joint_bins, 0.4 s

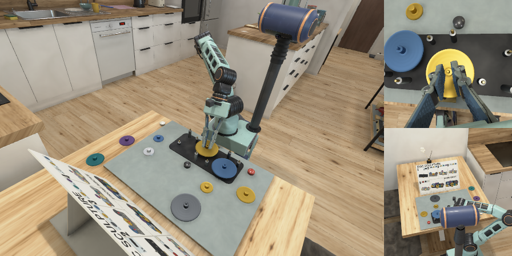R joints -71 -46 -38 141 134 -56 42, 350 44 820, 47 11 -87, 22 -98 -1, 15. Torso joints 55. Base. Camera 931 282 1372, -69 -38 -61, -54 84 9

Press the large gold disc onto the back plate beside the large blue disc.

126 128 123 132 123 132 132 0 128 128 128 128
